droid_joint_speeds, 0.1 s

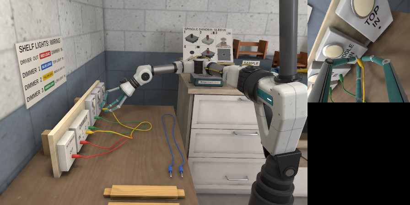R joints 102 73 -95 85 -92 34 2, 791 -412 56, 75 15 -64, -63 -13 -77, 24, tips 0 -18 200, 16 9 200, -16 9 199. Torso joints 185. Base. Camera 542 757 529, -2 -94 -35, -100 1 3

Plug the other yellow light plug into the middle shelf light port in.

[-0.05, 0.14, 0.06, 0.58, -1.59, -0.02, 1.74, 0.87, 0.000, 0.000, 0.000, 0.000, 0.000, 0.000, 0.000, 0.000, 0.000, 0.000, 0.000, 0.000, 0.00]
